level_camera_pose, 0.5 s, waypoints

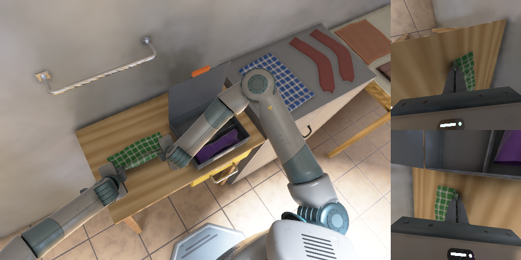R -47 1035 433, -26 86 43, 44 50 -74, 2. L -208 1035 338, -1 83 55, -45 -50 74, 3. Base. Camera 1054, 8 89 46, 100 -9 0
R488759358474586543544550426002 L448759334499583555455450574003 B500500500

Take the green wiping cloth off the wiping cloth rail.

R488759358474587543544550426024 L448759334499583555455450574024
